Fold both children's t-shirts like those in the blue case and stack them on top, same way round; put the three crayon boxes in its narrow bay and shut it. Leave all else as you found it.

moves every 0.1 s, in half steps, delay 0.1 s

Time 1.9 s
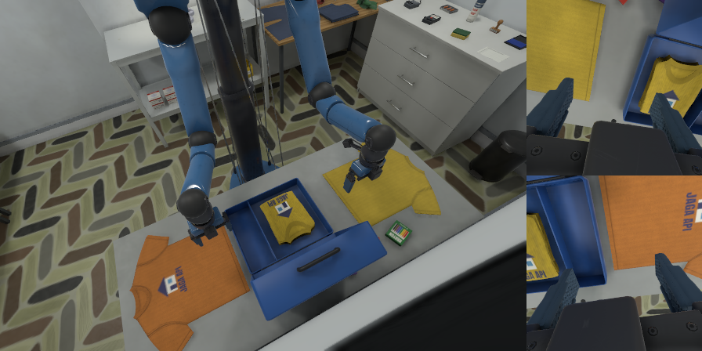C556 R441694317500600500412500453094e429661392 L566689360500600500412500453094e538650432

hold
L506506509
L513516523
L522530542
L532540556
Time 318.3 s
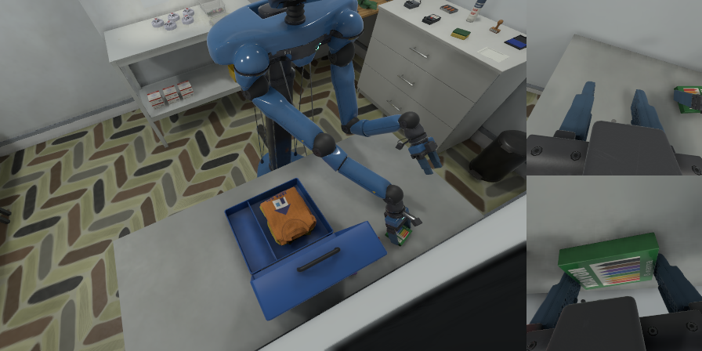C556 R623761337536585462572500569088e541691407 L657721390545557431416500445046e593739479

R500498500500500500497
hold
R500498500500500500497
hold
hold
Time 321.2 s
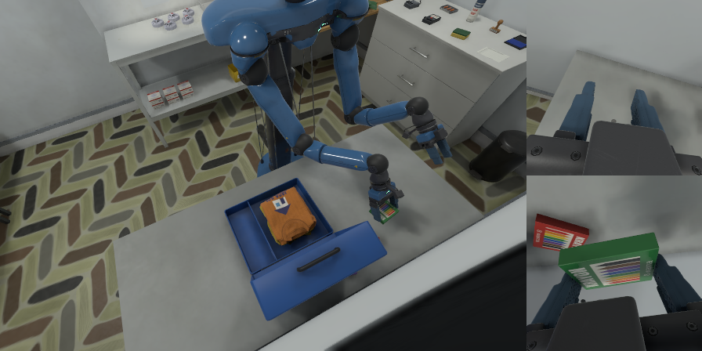C556 R600733351530584455584500554087e523706422 L657703390545557431416500445046e593721479

R410478529498520499500
R408480522497522501500
R405482515496526499500
R403484511496528499500
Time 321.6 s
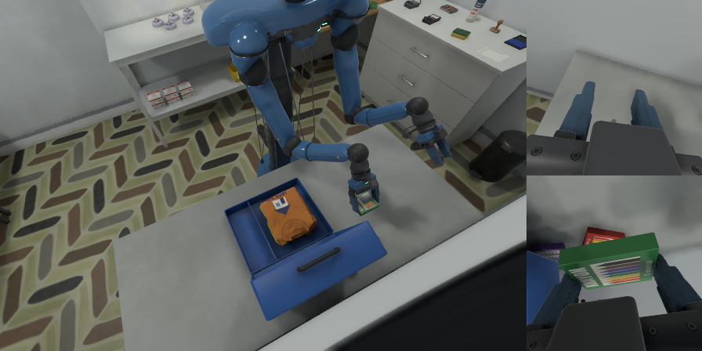C556 R580728357523583449591500540087e512716430 L657703390545557431416500445046e593721479

R401486508494528501500
R401488503496528502500
R402490499497528501500
R401490493496526499500
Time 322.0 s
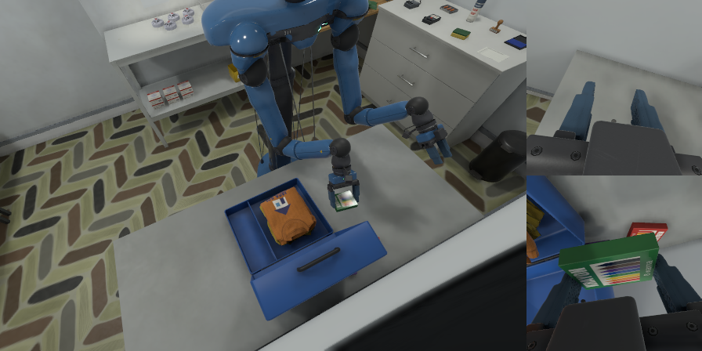C556 R558725358512581442598500520087e502722435 L657703390545557431416500445046e593721479

R401490489496526499500
R402492484496528502500
R402494477496528502500
R405496469496530499500
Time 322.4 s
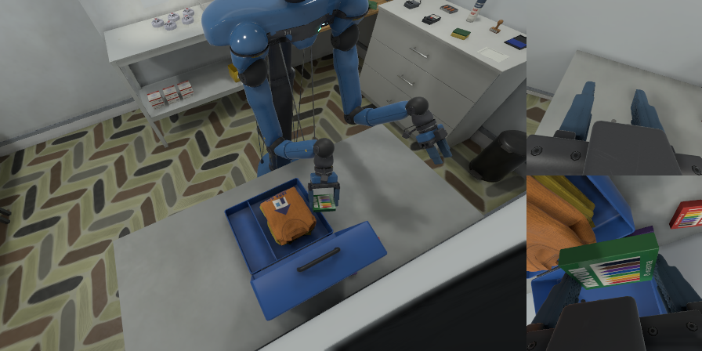C556 R534723354498579438600500498087e493725438 L657703390545557431416500445046e593721479

R411498464498532499500
R413500460500532500500
R414500459502532501500
R414500459503532499500
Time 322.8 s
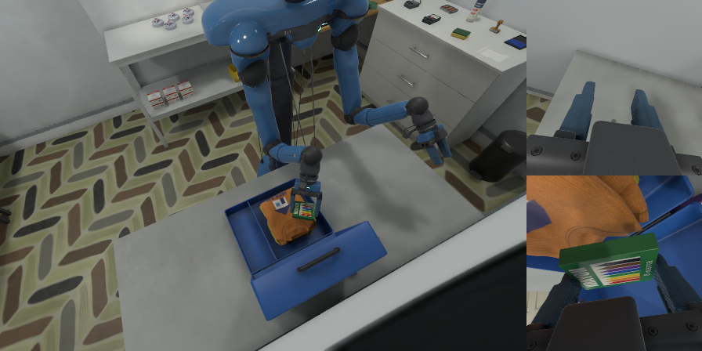C556 R515723345484579440597500474087e490725435 L657703390545557431416500445046e593721479

R414500459501532498500
R414502459502532501500
R417502458502534501500
R420502461503534499500
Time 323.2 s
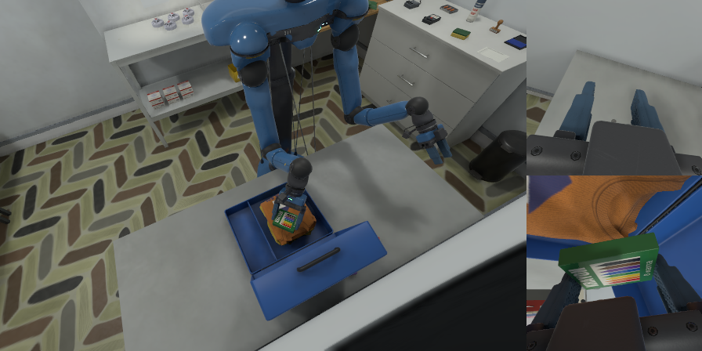C556 R498724337472580446589500454087e488723429 L657703390545557431416500445046e593721479

R425502464501532498500
R429504466501532498500
R435506471503532499500
R443512471504532498500
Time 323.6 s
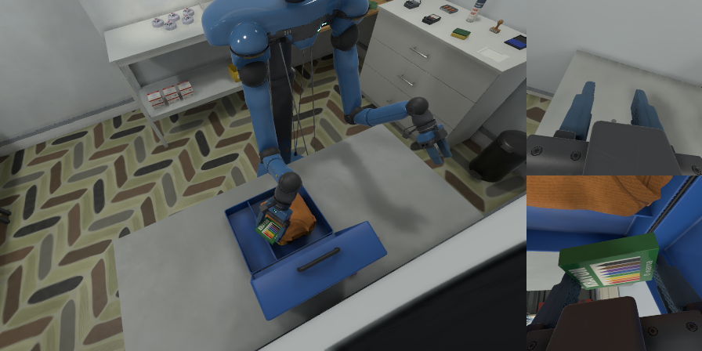C556 R480725328460581458572500431087e486719418 L657703390545557431416500445046e593721479

R451528472503530495500
R456544472504530493500
R461560471506530492500
R469564474503528492500
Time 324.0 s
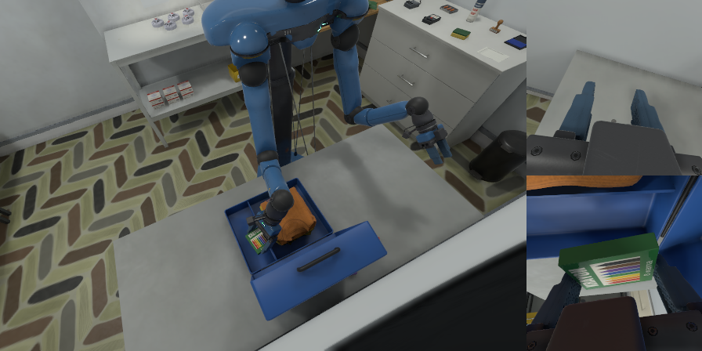C556 R471733322455584470556500417087e484716413 L657703390545557431416500445046e593721479

R479554481503522495500
R488536489502514497500
R496514495499506497500
hold
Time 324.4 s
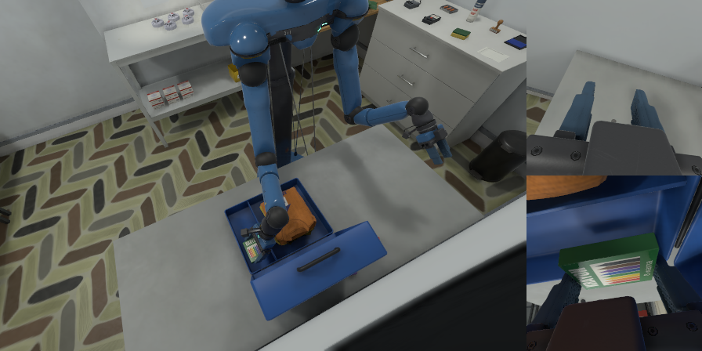C556 R467743318455586479543500410087e483713407 L657703390545557432416500445046e593721479

R502498501
hold
R500504500
R501516498
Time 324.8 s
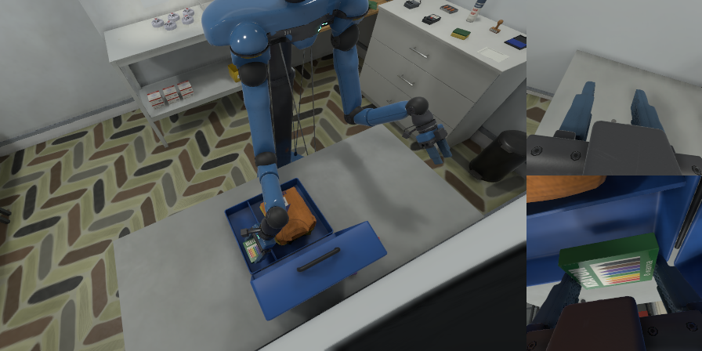C556 R467743318455587478543500410087e482713407 L657703390545557431416500445046e593721479

R502530497
R503542495
R503546495
R502540497
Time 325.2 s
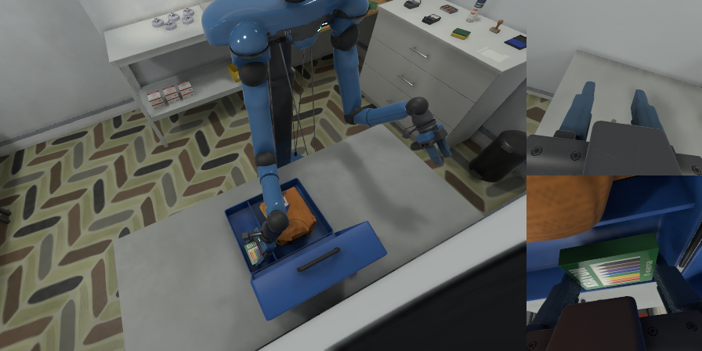C556 R467752317455587478543500410087e482713408 L657703390545557431416500445046e593721479

R501526498
R501510498500500500500
hold
R500498500
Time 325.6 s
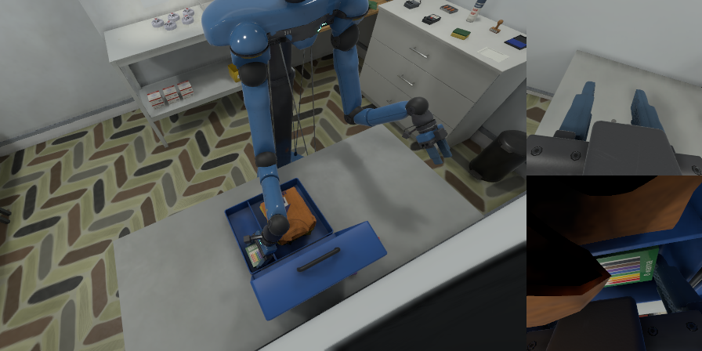C556 R468756317455587479543500410087e483713408 L657703390545557431416500445046e593721479

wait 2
R498502499
R498506499
R500508500
R499508502
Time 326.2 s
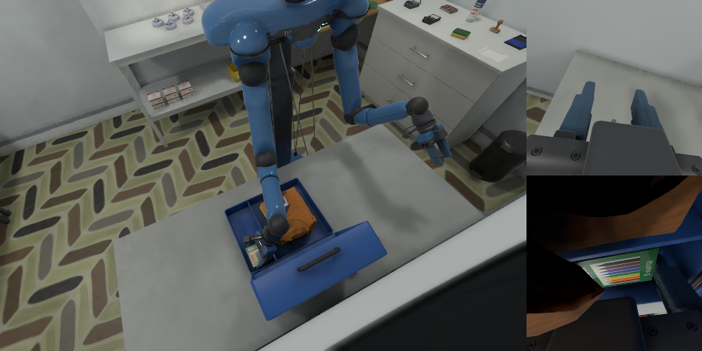C556 R467757316455587479543500410087e482713408 L657703390545557431416500445046e593721479

R499510502
R500510500
R500508500
R500504500
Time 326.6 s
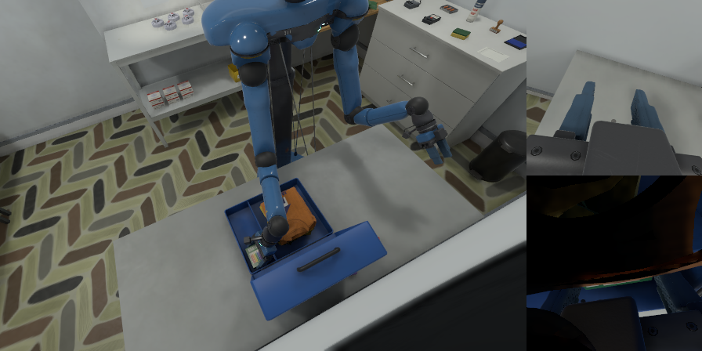C556 R467759316455587479543500410087e482713408 L657703390545557431416500445046e593721479

hold
R500500500
hold
hold
R500500500500500500507
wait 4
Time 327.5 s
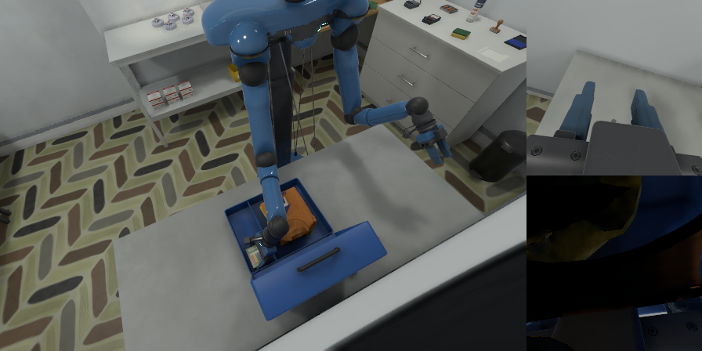C556 R467760316455586479543500410087e482713408 L657703390545557431416500445046e593721479

hold
hold
hold
R499498502
R499492502
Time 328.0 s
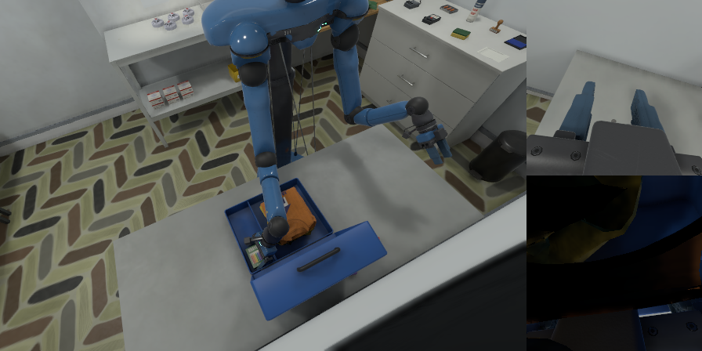C556 R467760316455587479543500410094e482713408 L657703390545557431416500445046e593721479

R500482500
R500468500
R502468501
R500484500
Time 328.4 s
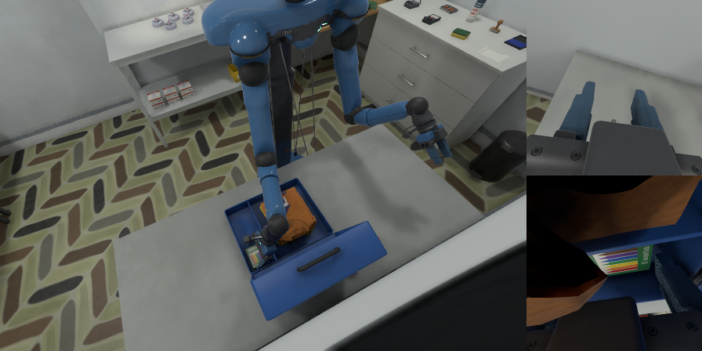C556 R467755316455587478543500410094e482713408 L657703390545557431416500445046e593721479

R499496502
hold
hold
R499478502500498500500
R499454504500496500500
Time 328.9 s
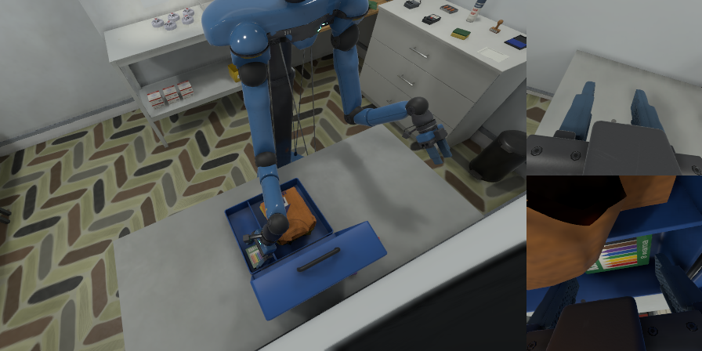C556 R467754317455587479543500410094e482713408 L657703390545557431416500445046e593721479

R502430508499494502500
R505414513498490503500
R518414524497482505500
R534426532494476508500
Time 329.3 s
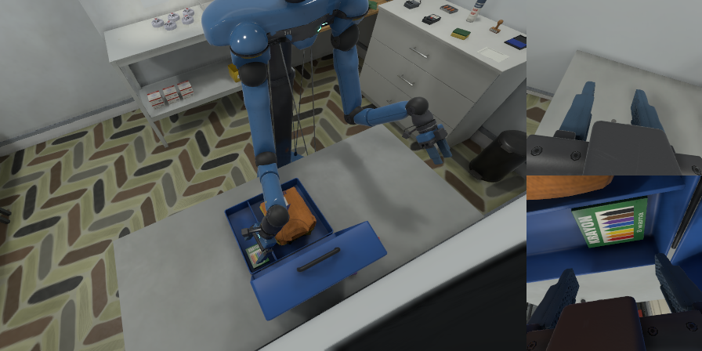C556 R468740318455586475548500412094e483714408 L657703390545557431416500445046e593721479

R552440540493472510500
R565454544496470509500
R573474542498470506500
R579488537498470503500
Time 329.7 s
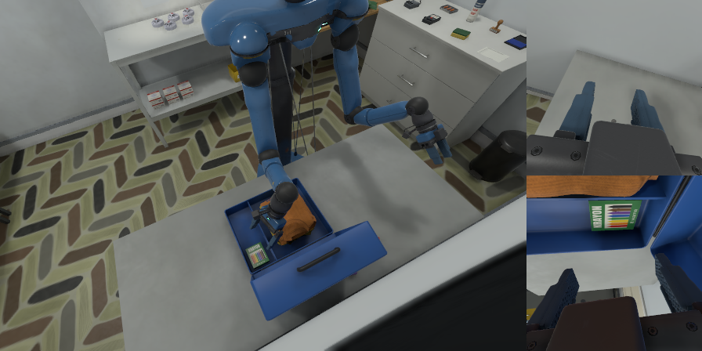C556 R480725328457581461567500426094e487719418 L657703390545557432416500445046e593721479

R583494537496470502500
R587496540497468501500
R588498541500468500500
R591498540499470502500
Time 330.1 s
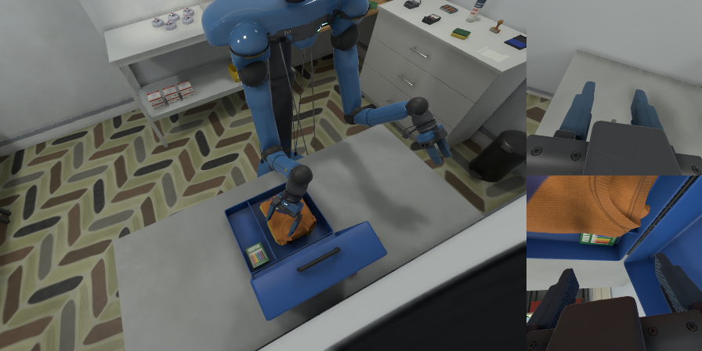C556 R496724336465580451581499442094e490721425 L657703390545557432416500445046e593721479

R592496538499470502500
R591498540500470500500
R592500538500474500500
R592502536500478500500
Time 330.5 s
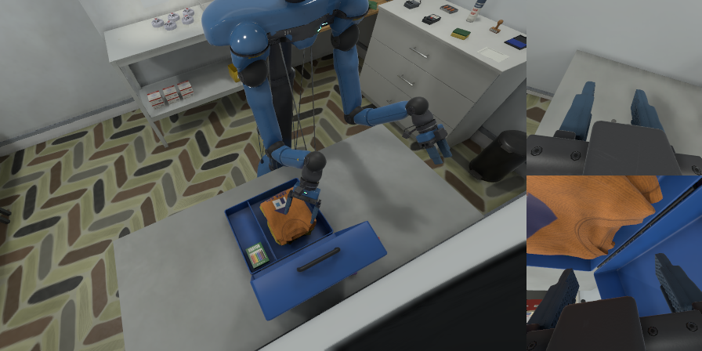C556 R519723346478579443593500464094e494723433 L657703390545557432416500445046e593721479

R594504530501482498500
R594508522504486498500
R595512516504490498500
R598516513503490499500
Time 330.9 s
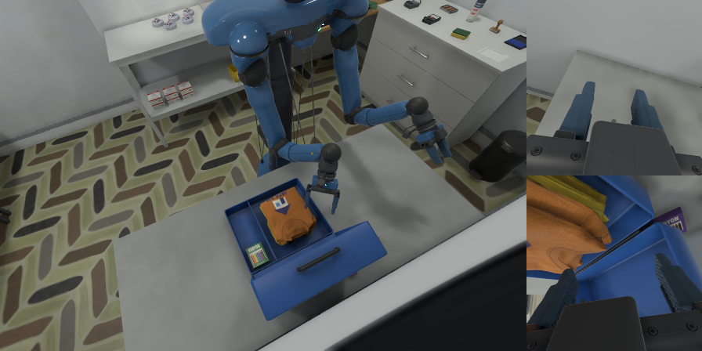C556 R537724352485580442597500475094e500722434 L657703390545557432416500445046e593721479

R598518506503488499500
R596520497504488498500
R591526484502488497500
R584534472502486497500
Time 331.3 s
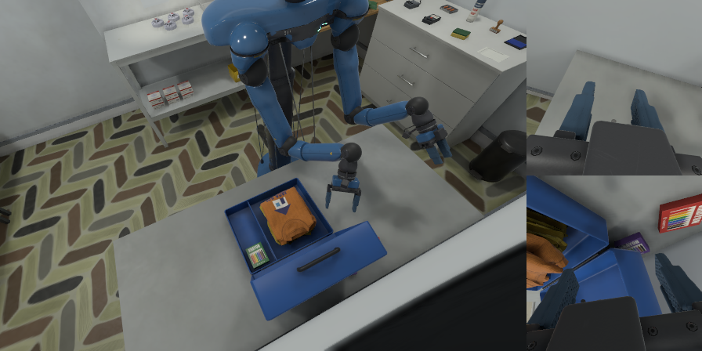C556 R559729353490581443599501483094e509718431 L657703390545557432416500445046e593721479

R572542455503490499500
R559548441503494499500
R548552436
R542556434
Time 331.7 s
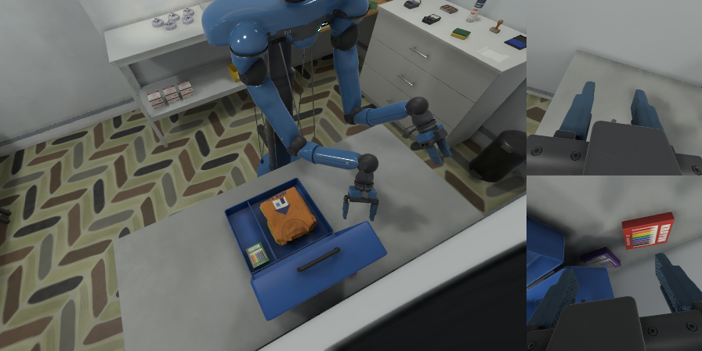C556 R576738345494582444600501490094e518711425 L657703390545557432416500445046e593721479

R539556435501498498500
R535554437
R529546447
R518534459
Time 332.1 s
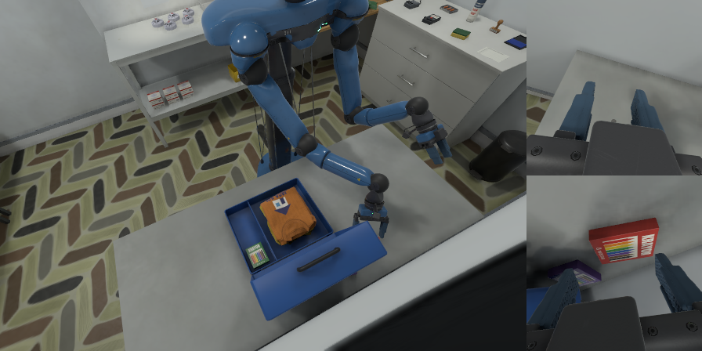C556 R585750331495583444600501491094e527699415 L657703390545557432416500445046e593721479

R509518477
R501506491
hold
hold
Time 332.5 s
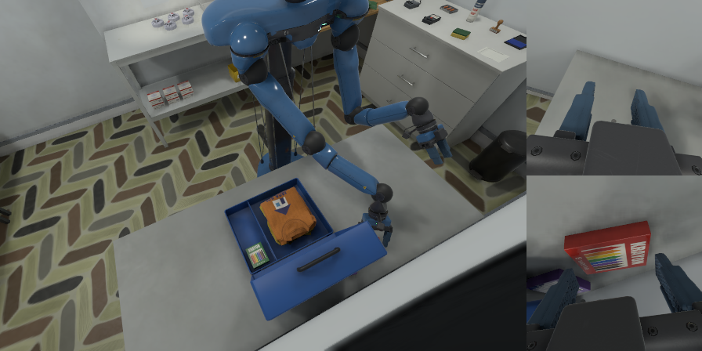C556 R588755326495583444600500491094e532690410 L657703390545557431416500445046e593721479

hold
hold
hold
R499502497
R499506497
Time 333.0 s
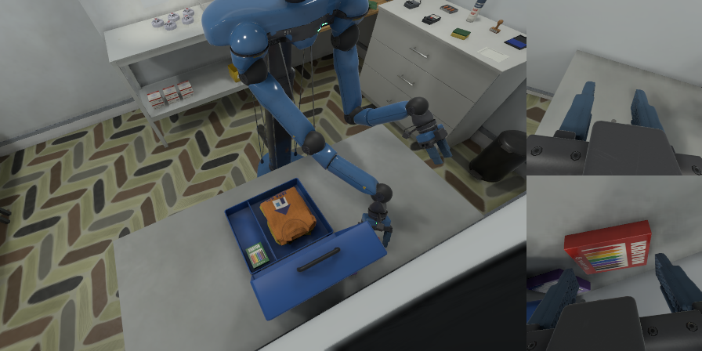C556 R588755325495583444600500491094e532690410 L657703390545557431416500445046e593721479

R499508494
R500508493
R499508494
R499510497
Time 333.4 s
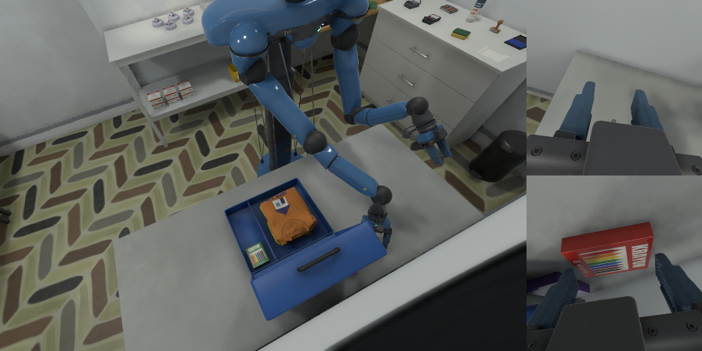C556 R588757324495583444600500491094e533687408 L657703390545557431416500445046e593721479

R499510497
R499510497
R499508497
R499510497e513458485
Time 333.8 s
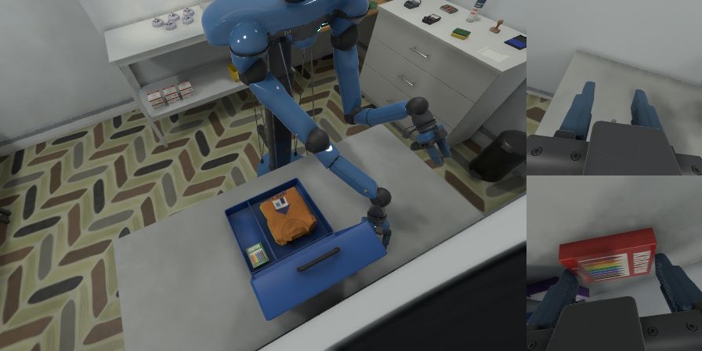C556 R588759323495583444600500491094e534683406 L657703390545557431416500445046e593721479

R498508499e513462485
Re504482493
hold
hold
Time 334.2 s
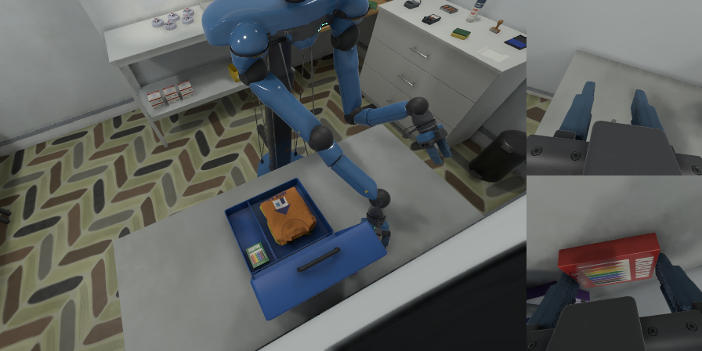C556 R588761323495583444600500491094e537677404 L657703390545557431416500445046e593721479

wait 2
R500498500501500498497
hold
R499498502500500500500e500504500
R499500502
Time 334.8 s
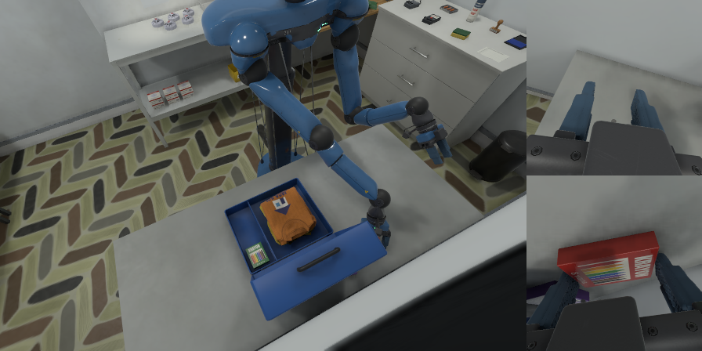C556 R588761323496583445600499491094e537677404 L657703390545557431416500445046e593721479

R499500502500500500497
hold
R500500500500500500497
hold
R500500500500500500497
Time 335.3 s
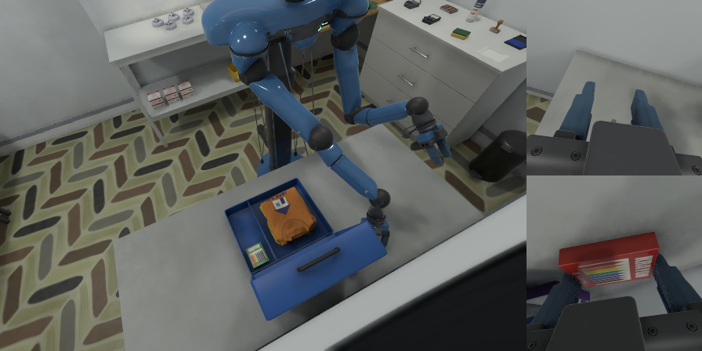C556 R588761323495583445600500491087e536677404 L657703390545557431416500445046e593721479

hold
R500500500500500500497
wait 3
R502488501e485542514
R504474505e474570528
R501468513
R494460520
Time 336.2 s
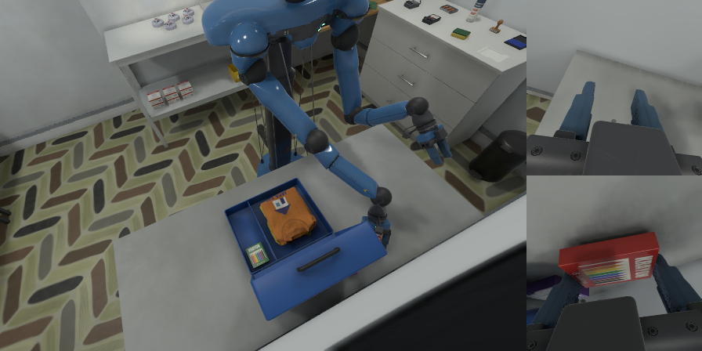C556 R588757324495583445600500491087e534685407 L657703390545557432416500445046e593721479

R485452529497500501500
R482450534
R477446545497502501500
R468442558
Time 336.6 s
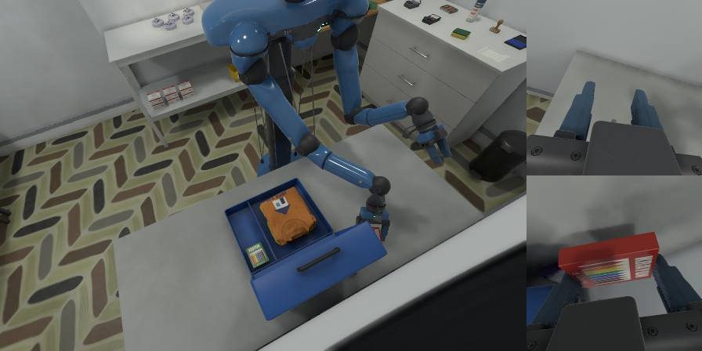C556 R585747331495583444600500491087e527698414 L657703390545557431416500445046e593721479

R461444568496502502500
R459446571
R454450568496506502500
R444454561494510501500
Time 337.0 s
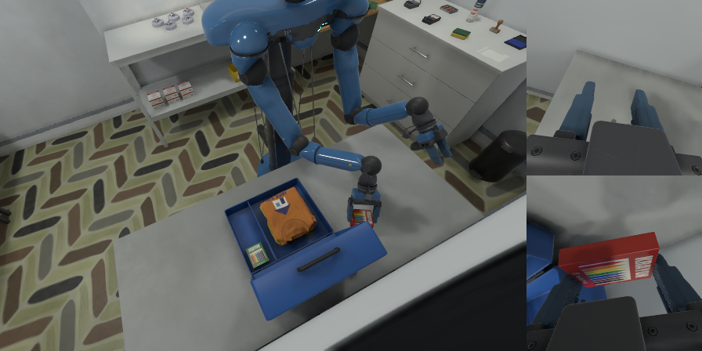C556 R576735346494581442600500490087e519710425 L657703390545557431416500445046e593721479

R430462547494512501500
R414468526496514502500
R407472512496514502500
R403476504494514501500
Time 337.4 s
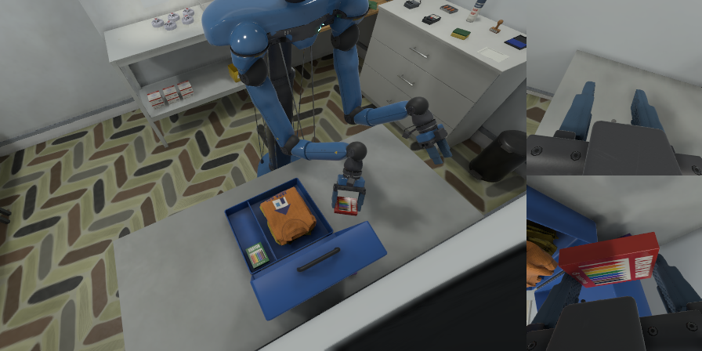C556 R559727354489579440598500481087e511717432 L657703390545557431416500445046e593721479

R402480499494514501500
R401484493496514502500
R401486489496512502500
R401490489496512502500
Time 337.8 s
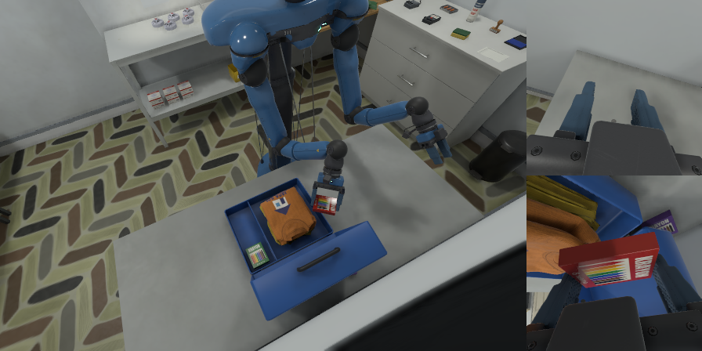C556 R538723354482577439596500472087e501722435 L657703390545557431416500445046e593721479

R401494489496518502500
R401496489499522502500
R401498486500526500500
R401500481501528498500
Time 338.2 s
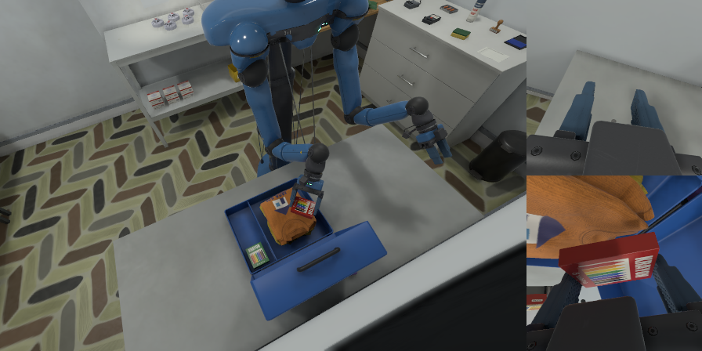C556 R516722351474576441591500459087e493725437 L657703390545557431416500445046e593721479

R404502481503528499500
R404502481503526499500
R404502478501526498500
R404502478500528500500
